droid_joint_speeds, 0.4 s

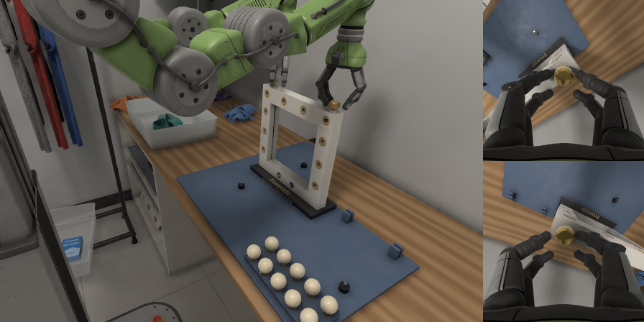R joints -7 45 51 15 124 143 15, 661 -122 1139, 0 0 -100, -43 90 0, 36, tips 18 -26 146, 18 26 146, -18 25 146, -18 -25 147. L joints -7 43 48 22 117 150 -5, 656 129 1136, -1 1 -100, 64 77 1, 35, tips 18 26 147, 18 -25 146, -18 -25 146, -18 25 146. Torso joints 799. Base. Camera 40 -646 1391, 46 74 -50, 86 -52 2

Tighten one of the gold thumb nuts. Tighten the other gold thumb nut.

[-0.05, -0.16, 0.32, -0.11, -0.06, 0.07, -2.24, 0.71, 0.000, 0.000, 0.000, 0.000, 0.000, 0.000, 0.000, 0.000, 0.000, 0.000, 0.000, 0.000, 0.08, 0.05, -0.07, 0.09, -0.11, 0.17, 1.99, 0.72, 0.000, 0.000, 0.000, 0.000, 0.000, 0.000, 0.000, 0.000, 0.000, 0.000, 0.000, 0.000, -0.020, 0.000, 0.000, 0.000]
